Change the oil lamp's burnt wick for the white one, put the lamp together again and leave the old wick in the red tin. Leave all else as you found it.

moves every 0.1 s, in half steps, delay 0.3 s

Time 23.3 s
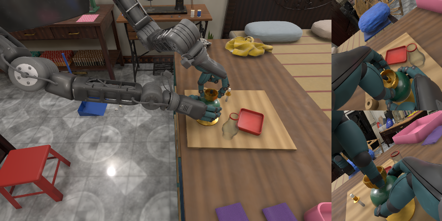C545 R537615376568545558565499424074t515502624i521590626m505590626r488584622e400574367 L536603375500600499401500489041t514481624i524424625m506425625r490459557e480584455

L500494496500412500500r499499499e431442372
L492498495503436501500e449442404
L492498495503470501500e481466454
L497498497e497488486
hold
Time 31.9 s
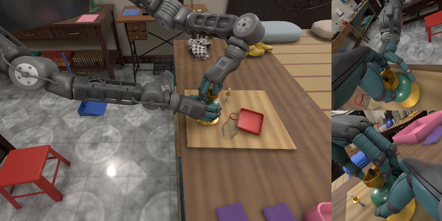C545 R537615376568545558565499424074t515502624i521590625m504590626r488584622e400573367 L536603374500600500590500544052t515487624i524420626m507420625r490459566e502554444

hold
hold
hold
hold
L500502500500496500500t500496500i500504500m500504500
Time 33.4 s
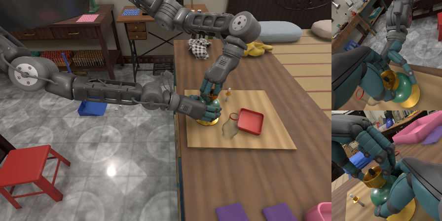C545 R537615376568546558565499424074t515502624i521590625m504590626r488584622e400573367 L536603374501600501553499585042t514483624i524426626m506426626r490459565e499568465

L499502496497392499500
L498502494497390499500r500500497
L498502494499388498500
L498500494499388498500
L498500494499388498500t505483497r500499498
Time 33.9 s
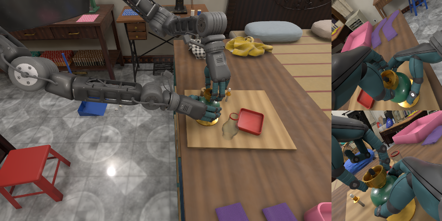C545 R537615376568546558565499424074t515502624i521590625m504590626r488584622e400573366 L536603374500600500457499590041t513482624i523426626m506426625r490459561e490579474

L498500494499386498500
L498500494499386498500
L498500494500386500500r500499498
L499498496502386499500
L502496495502390499500e467456382
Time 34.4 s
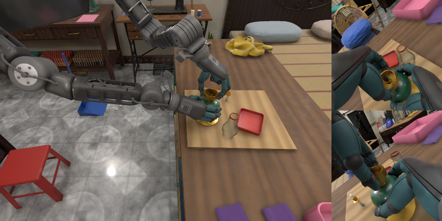C545 R537615376568545558565500424073t515502624i521590625m504590626r488584622e400573366 L536603374500600500402500519041t513482624i523426626m506426625r490459558e482584459

L502494495499398498500e439450371
L499496496500408500500e431436372
L492500495503442501500e455446412
L495500493504478499500
Rt500514501m501493499 L499498496
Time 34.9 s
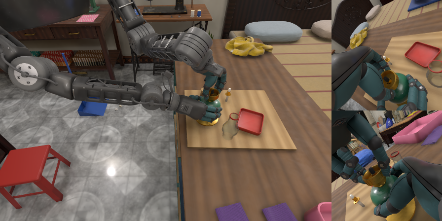C545 R537614376568545558565500424073t517503624i521591625m504591626r488584622e401573367 L537603374500600498439499421041t513482624i523426626m506426625r490458556e468573423

hold
Lt503486498i499508498m500507498r500499500
L498498494500508500500t501494499i500503499m500503499
L499498496500518500500t500501500i500499500m500499500r500501500e500514513
Rt499514500 L500498496501550502500t500503500i500498500m500498500r500501500e514540548
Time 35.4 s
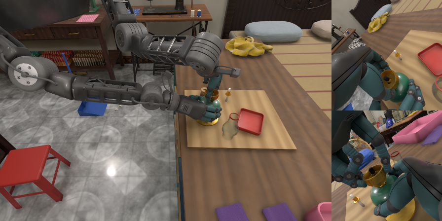C545 R537615376568545558565500424073t516503625i521591625m504591625r488584622e400573366 L536603374500600500455500411041t514482624i523426626m506426625r490458556e466569418

L500500496503586501500t500505500i500496500m500496500e529562590
L497502499503606501500t500505500i500496500m500497500
Rt501515500i500490501 L496504500501612502500t500503500e516558605
L497502499500612500500t500501500i500498500r500501503e542538619
L500502500500612500500t501499500r500501505e556518622
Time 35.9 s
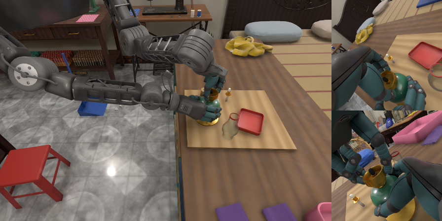C545 R537615376568545558565500424074t514502624i521590625m504590625r488584622e400573367 L537603374500600500420501440048t514485624i524422626m506422626r490458556e469581434

L501500502501614502500r500501505
L500500500501614502500i500501500r500501506
L501500502499612503500r500501505
L503498503499612503500r500500504
Rt503515500 L505498502498612501500
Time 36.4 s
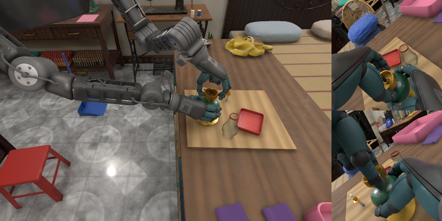C545 R537615376568545558565500424074t514502624i521590626m504590625r488584622e400574367 L536603374500600501404500529052t514487624i524419626m506420626r490459560e478586458

L506498500498612501500r500500501
L507498502499612503500r500500501
L507496502499612503500
L506496500501612502500
L504496499501612502500
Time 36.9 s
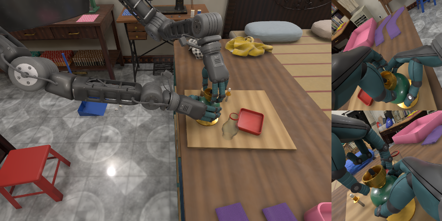C545 R537615376568545558565500424074t515502624i521590626m504590625r488584622e400574367 L535603374501600501488499599051t515486624i524420626m506420626r490460565e493576471

L504494499500612500500
L504496500500610500500
L502498499500602500500
L502498499500592500500
L503498501502574499500
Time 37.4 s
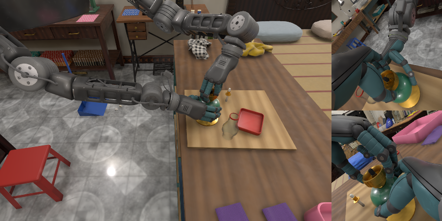C545 R537615376568545558565500424074t515502624i521590626m504590625r488584622e400574367 L536603374501600500579499561051t515486624i524420626m506420626r490460566e502559450

L501496502502540499500
hold
hold
L502502499
hold
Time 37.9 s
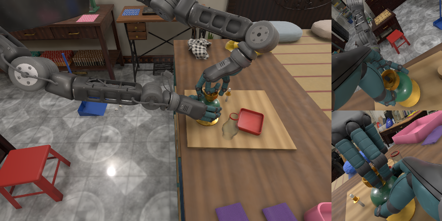C545 R537615376568545558565500424074t515502624i521590626m504590625r488584622e400573367 L536602374500600500600500502051t515486624i524420626m506420626r490460566e500544432

hold
L500500500500496500500t500495500i500505499m500506499
L500500500500488500500
L500502500500456500500t500495500i500505500
L500502500500424500500t500496500i500499500m501500500
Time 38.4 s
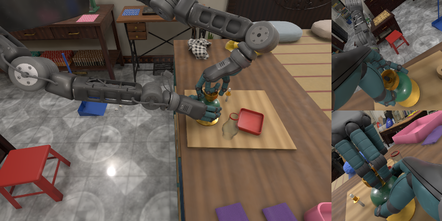C545 R537615376568545558565500424074t515502624i521590626m504590625r488584622e400573367 L536603374500600500600500503051t515486624i524420626m506421626r490460566e500544432

Rt504515500i498490500m500494499 L501502502500404500500t501496500i500501500m500501500
L500502500498394501500t502490498i499504499m500504499r500500497e495582613
L498502501498388501500t503485497i499508499m499508498
L498502501498386501500t503485497r500500497
L497502499497388499500t503484497i500508499m500507498r500500497
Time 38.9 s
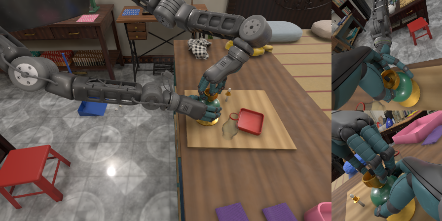C545 R537615376568545558565500424074t515501624i521590626m504590625r488584622e400574367 L536603373501600501582499558043t514483624i524423625m506425625r490460566e501562454

L497502497497390499500r500500497
L497502497498392501500m500506499e462544542
L497502497498392501500i499507499r500500497
L496502495497390499500
L496502495497388499500
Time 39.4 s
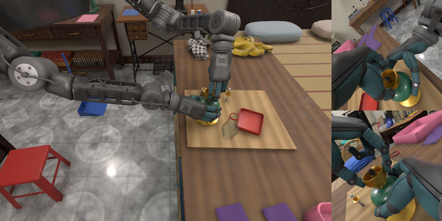C545 R537615376568545558565499424074t515501624i520590626m504590625r488584622e400574366 L537602374500600501493499600040t513482624i524425625m506427624r490459561e494575473

L496502495497388499500t505484497r500499498
L498502494499386498500
L498500494499386498500
L498500494499386498500t507483497r500499499
L499500496501386497500
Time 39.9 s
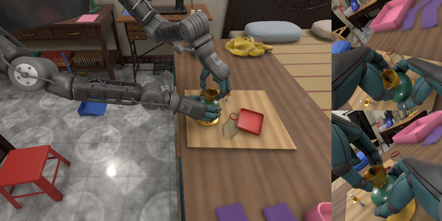C545 R537615376568545558565499424073t516502624i520590625m504590625r488584622e400574366 L537602374499600500411499547040t512482624i524426625m506427625r490459558e484584464

L499500496502386499500
L500498496499390498500e461458382
Rt501513500i500488500m501492499 L500496496499400498500e436452372
L499498496502412499500e432438374
Rt498512500 L493498494502444499500e456448416
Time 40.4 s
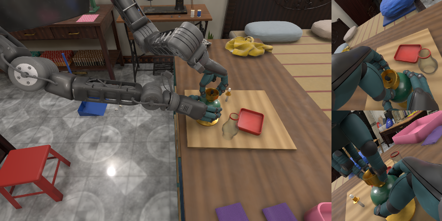C545 R537615376568545558565499424073t517503624i520591625m504591625r488584622e400573366 L537602374499600499415499447040t514482624i524425625m506427625r490458556e475579436

L496494495502478499500e480472465
L500494500
Lt502485498i499509499r500499499
hold
hold
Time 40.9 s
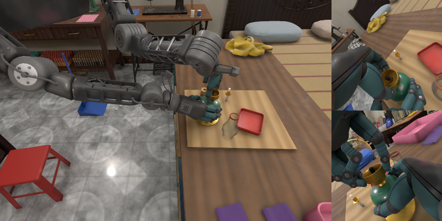C545 R537615376568545558565500424073t516503624i521591625m504591625r488584622e400573367 L536602374499600500454499411040t517481624i524424625m506427625r490458556e465569418

L499486498500508500500
L499472498500516500500
L499462498502524499500
L502458499502532499500t500487498i499508499m501505499
Rt502515501i499490501m501493500 L506458504500536500500t500490498i499507499m501504499e509520524
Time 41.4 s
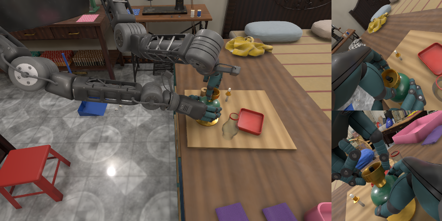C545 R537615376568545558565500424073t515502624i521591625m504591625r488584622e400574367 L536600374500600500451500413040t516481624i524424626m506427625r490457555e465570418

L515464512500536500500t499488498e524522536
L532480524500536500500t500486497i499508498m500506498e540522549
L549498535500536500500t500485497i499509498e541524557
L559514544500536500500e533524560
L564524547500536500500
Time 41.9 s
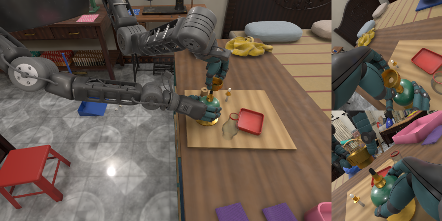C545 R537615376568545558565500424074t515502624i521590626m504590625r488584622e400574367 L538589375500600500427500431041t516481624i524424626m506427625r490457555e469575426

L567530548500536500500
L565536548500536500500
Rt503516500m500494499 L562540547500536500500e531518572
L562542545500536500500e535512577
L562546545500534500500e528508569
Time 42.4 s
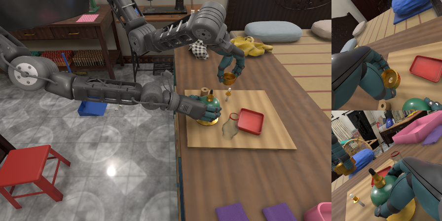C545 R537615376568545558565500424074t515501624i521590626m504590625r488584622e400573367 L555595387500600500408500460040t515481624i524425625m506427625r490457555e476581442

L558550542498534501500
L555554539498536501500
L553556538499536498500
L547560536499536498500
L541566530500534500500
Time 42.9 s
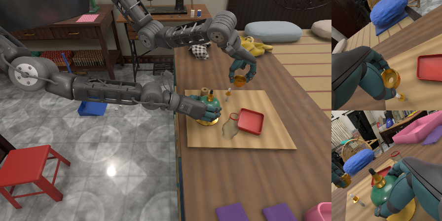C545 R537615376568545558565499424074t515502624i521590626m504590625r488584622e400574367 L571607399499600500400499492040t515481624i524425625m506427625r490457555e483583459

L528562519500530500500
L515554512499526498500
L506542504497516499500
L503528501498506501500
L499514498
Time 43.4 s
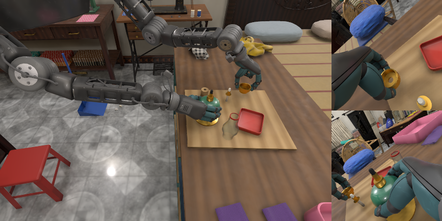C545 R537615376568545558565499424074t515502624i521590626m504590625r488584622e400574367 L581622407500600501402500521040t515481624i524425625m506427625r490457555e486582466

hold
hold
L500500500t500489498i499506499m500505499
L500496500t500496500i500502500m500502500
L500482500t500501500i500499500m500499500
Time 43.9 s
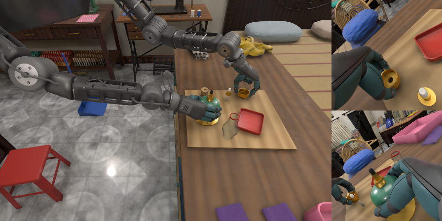C545 R537615376568545558565499424074t515502624i521590626m504590625r488584622e400574367 L582628407500600500404500528040t515481624i524425625m506427625r490457555e485583468

L497466499500502500500t500503500i500497500m500497500
L491450493500504500500t500505500i500495500m500495500
L479442484502506499500t500507500i500493500m500492500r500502504
L458440469500508500500t500505500i500496500r500503506
L441444456500510500500r500502508
L430450449500512500500
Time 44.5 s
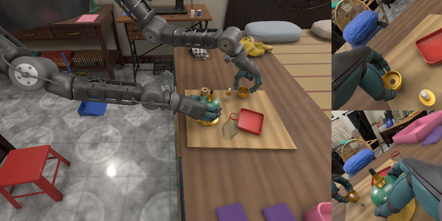C545 R537615376568545558565499424074t515502624i521590626m504590625r488584622e400574367 L581622407500600500404500529046t515484624i524421625m506424625r490457555e486582468

L427454448500512500500r500500504
Rt504515500 L427458446501514502500r500500503
L426462444501514502500
L426464444500512500500
L424466445500510500500
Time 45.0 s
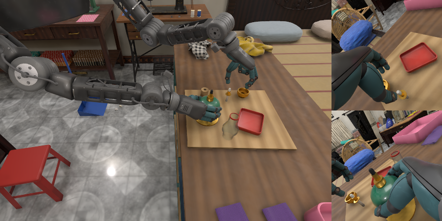C545 R537615376568545558565499424074t515502624i521590626m504590625r488584622e400574367 L563606394501600500408501539057t515489624i524417625m506418625r490459564e482585466

L427468446500508500500
L432470449500508500500
L443478457
L461486470501502502500
L479492484
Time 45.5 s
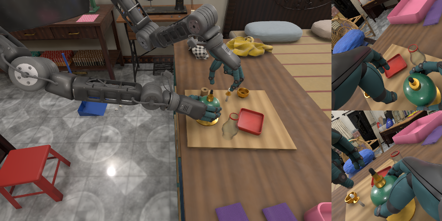C545 R537615376568545558565499424074t515502624i521590626m504590625r488584622e400574367 L543597379501600500412501548057t515489624i524417625m506417625r490459566e478587459

hold
hold
hold
L501502502t500495500i500505500m500505500
L501504502
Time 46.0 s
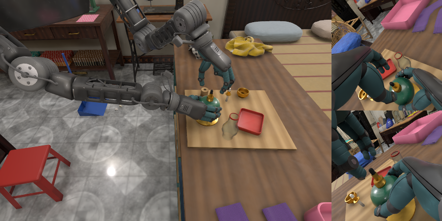C545 R537615376568545558565499424074t515502624i521590626m504590625r488584622e400574367 L536594374500600500413500549057t515489624i524417625m506417625r490459566e476587456

L503508501t500495500i500505500m500505500
L503512501t500496500i500505500m500505500
L501514504t500496500i500505500m500505500
L501514504t500496500i500505500m500505500
L501516502t500496500i500505500m500505500
L503516501t500496500i500505500m500505500
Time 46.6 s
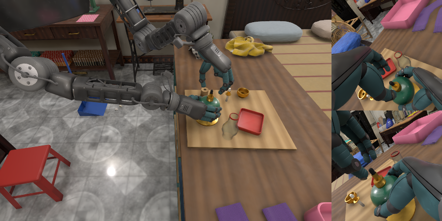C545 R537615376568545558565499424074t515502624i521590626m504590625r488584622e400574367 L536596374500600500413500549044t515483624i524424625m506424625r490459566e476587457

L503516501t500496500i500505500m500505500
L500514500t500496500i500505500m500505500
L500514500t500495500i500505500m500505500
L500512500t500495500i500505500m500505500
L500508500t500495500i500505500m500505500
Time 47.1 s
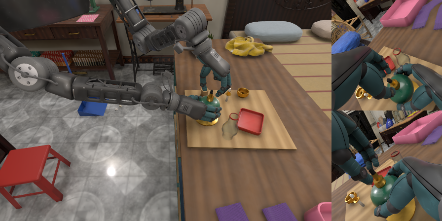C545 R537615376568545558565499424074t515502624i521590626m504590625r488584622e400574367 L537600375500600500413500549032t515478624i524431625m506431625r490459566e475588458

L500506500t500495500i500505500m500505500
Lt500495500i500505500m500505500
Lt500495500i500505500m500505500
Lt500495500i500505500m500505500
Lt500495500i500505500m500505500
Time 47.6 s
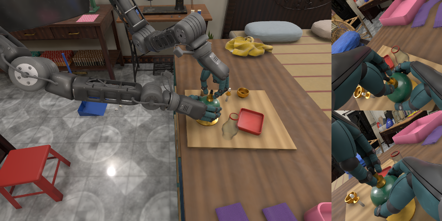C545 R537615376568545558565499424074t515502624i521590626m504590625r488584622e400574367 L537603375500600500413500549016t515471625i524439625m506440625r490459566e474589459

Lt500495500i500506500m500505500
Lt500499500i499502500m500501500
Lt501494498i499503498m500502498r500500499
Lt501490496i498504497m500503497r500500497
L500498500t501487495i499505497m500504497
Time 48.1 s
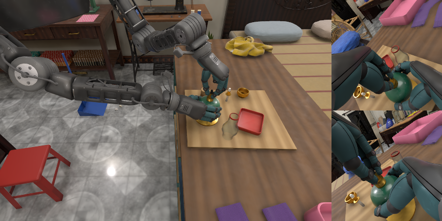C545 R537615376568545558565499424074t515502624i521590626m504590625r488584622e400574367 L537603375500600500413500549005t515466625i525445626m506446626r490459566e474589459

L500482500t501489496r500500497
L500466500i498507498m500504498r500500497e516490496
L502452499
L503448501r500500497
L506456500494500502500t501492498m499503499r500499497
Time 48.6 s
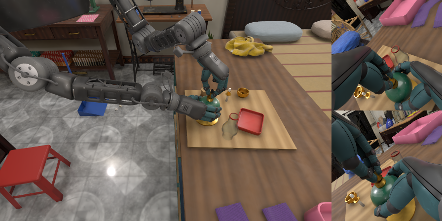C545 R537615376568545558565499424074t515502624i521590626m504590625r488584622e400574367 L537600375500600500413500549002t515463624i524444625m506447624r490459563e475588458

L513472500487498505500t501494499i499506498
L527490498478496510500r500499497
Rt502515500m501494500 L544504497473494514500t501493498m500502500r500499498
L558518496469494514500
L564528495467494514500
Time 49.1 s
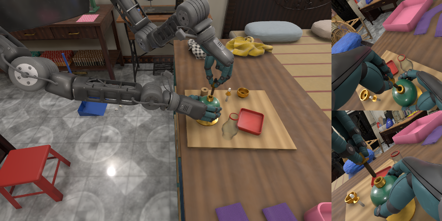C545 R537615376568545558565499424074t516502624i521590626m504590625r488584622e400574367 L539590374498600494413501549003t515464624i524445626m506447624r490458558e478586456

L567536496465494515500t501492498m500503499r500499499
L566538495465492515500t501490497i498507497m500503498
L564542495467492514500
L562546494467494514500m500503498
L562548494467494514500
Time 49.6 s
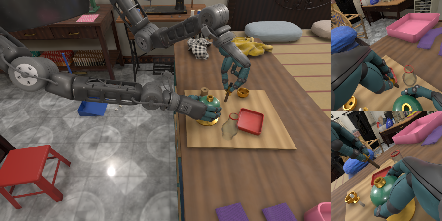C545 R537615376568545558565499424074t515502624i521590626m504590625r488584622e400574367 L554596372485592464410502543003t515464624i524445626m506447625r490457556e478586456

L560550495467492514500
L554554497467492514500
L548558497466492513500
L538556499472494510500
L525552499480496510500
